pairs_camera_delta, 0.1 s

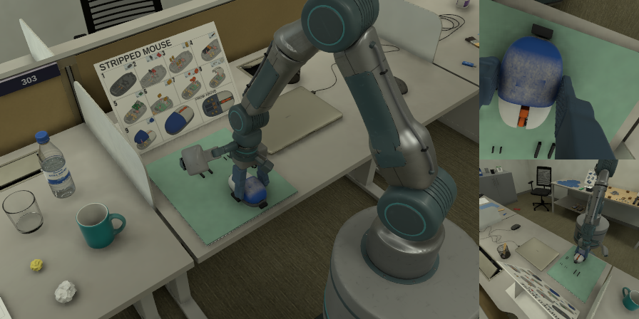R 3 91 1278, -8 78 62, -80 32 -50, 69. Base. Camera 981, -3 -73 -69

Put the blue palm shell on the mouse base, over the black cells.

position x=+0 y=+2 z=+2 grip=+11 | base forward=+0 left=+0 turn_left=+0.0
